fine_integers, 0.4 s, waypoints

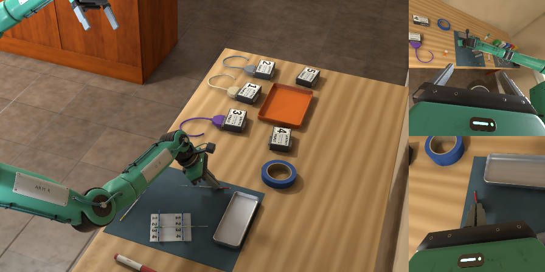R 815 -291 17, 48 -38 -79, -62 -78 0, 3. L 674 128 433, 0 -82 -57, -89 -26 38, 110. Camera 18 -1326 1312, 45 62 -64, 82 -57 2
81548,-29103,1694,26296,-9219,9028,263,67428,12840,43308,19115,-11669,6085,11000

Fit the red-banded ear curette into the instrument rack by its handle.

81508,-29051,3549,26314,-9223,9040,0,67426,12846,43309,19118,-11675,6094,11000
